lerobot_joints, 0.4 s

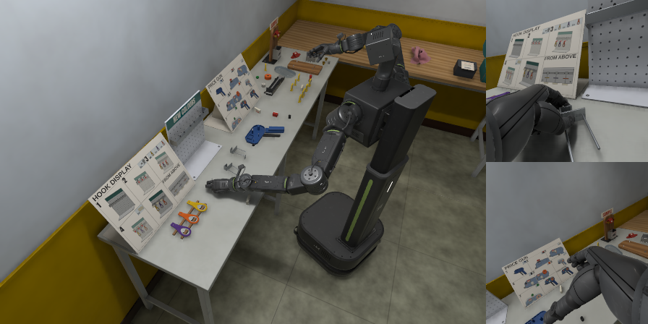R joints 120 45 -83 134 -112 70 -36, 432 -7 403, 28 79 -54, 93 -37 -7, 81, tips 13 -10 103, 18 89 104, 3 90 105, -11 90 102, -24 88 86. L joints 125 122 -141 85 13 -9 106, 354 696 18, 67 -4 -74, -36 -89 -27, 15, tips 16 -40 101, 18 -67 106, 3 -67 105, -7 -28 56, -17 -29 51. Torso joints 671. Base. Camera -505 1230 1154, 55 -45 -70, -64 -77 0
{"right_j1.pos": 120.2, "right_j2.pos": 45.1, "right_j3.pos": -82.6, "right_j4.pos": 133.6, "right_j5.pos": -111.7, "right_j6.pos": 69.9, "right_j7.pos": -35.6, "right_grip.pos": 100, "right_thumb_x.pos": 12.5, "right_thumb_y.pos": -10.4, "right_thumb_z.pos": 103.3, "right_index_x.pos": 17.8, "right_index_y.pos": 89.0, "right_index_z.pos": 104.3, "right_middle_x.pos": 3.3, "right_middle_y.pos": 89.6, "right_middle_z.pos": 105.3, "right_ring_x.pos": -10.6, "right_ring_y.pos": 89.9, "right_ring_z.pos": 102.2, "right_little_x.pos": -23.7, "right_little_y.pos": 87.8, "right_little_z.pos": 85.8, "left_j1.pos": 124.6, "left_j2.pos": 122.0, "left_j3.pos": -140.9, "left_j4.pos": 85.3, "left_j5.pos": 12.8, "left_j6.pos": -8.5, "left_j7.pos": 106.3, "left_grip.pos": 18, "left_thumb_x.pos": 15.5, "left_thumb_y.pos": -39.9, "left_thumb_z.pos": 101.4, "left_index_x.pos": 17.7, "left_index_y.pos": -67.5, "left_index_z.pos": 105.6, "left_middle_x.pos": 3.3, "left_middle_y.pos": -66.5, "left_middle_z.pos": 105.0, "left_ring_x.pos": -7.4, "left_ring_y.pos": -27.9, "left_ring_z.pos": 56.4, "left_little_x.pos": -16.6, "left_little_y.pos": -28.8, "left_little_z.pos": 51.1, "t1.pos": 670.5, "forward.pos": 0.0, "left.pos": 0.0, "turn_left.pos": 0.0}

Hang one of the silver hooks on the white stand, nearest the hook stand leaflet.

{"right_j1.pos": 120.2, "right_j2.pos": 45.1, "right_j3.pos": -82.6, "right_j4.pos": 133.6, "right_j5.pos": -111.7, "right_j6.pos": 69.9, "right_j7.pos": -35.6, "right_grip.pos": 100, "right_thumb_x.pos": 12.5, "right_thumb_y.pos": -10.3, "right_thumb_z.pos": 103.3, "right_index_x.pos": 17.8, "right_index_y.pos": 89.0, "right_index_z.pos": 104.3, "right_middle_x.pos": 3.3, "right_middle_y.pos": 89.6, "right_middle_z.pos": 105.3, "right_ring_x.pos": -10.6, "right_ring_y.pos": 89.9, "right_ring_z.pos": 102.2, "right_little_x.pos": -23.7, "right_little_y.pos": 87.8, "right_little_z.pos": 85.8, "left_j1.pos": 114.3, "left_j2.pos": 120.3, "left_j3.pos": -131.9, "left_j4.pos": 90.0, "left_j5.pos": 17.1, "left_j6.pos": -10.5, "left_j7.pos": 107.0, "left_grip.pos": 0, "left_thumb_x.pos": 16.3, "left_thumb_y.pos": -47.3, "left_thumb_z.pos": 97.8, "left_index_x.pos": 17.6, "left_index_y.pos": -61.7, "left_index_z.pos": 105.5, "left_middle_x.pos": 3.4, "left_middle_y.pos": -62.7, "left_middle_z.pos": 104.4, "left_ring_x.pos": -7.4, "left_ring_y.pos": -28.0, "left_ring_z.pos": 55.9, "left_little_x.pos": -16.0, "left_little_y.pos": -28.4, "left_little_z.pos": 51.4, "t1.pos": 670.5, "forward.pos": -0.1, "left.pos": -0.1, "turn_left.pos": 0.0}
